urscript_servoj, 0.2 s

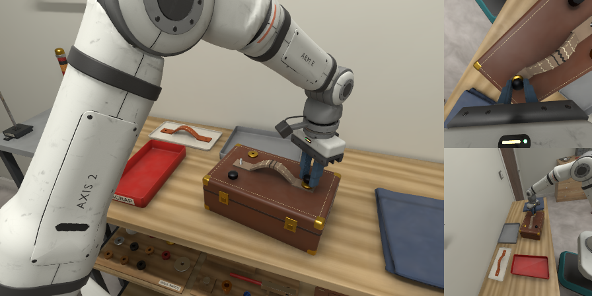R joints 18 27 95 0 58 -168, 578 -174 941, -1 0 -100, 51 86 -1, 23. Torso joints 423. Camera 58 -292 1355, 68 48 -56, 56 -83 -1
servoj([0.3221, 0.4747, 1.6643, -0.0086, 1.0139, -2.9256])
rq_move(201)
set_torso([0.423])

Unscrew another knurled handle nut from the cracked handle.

rq_move(166)
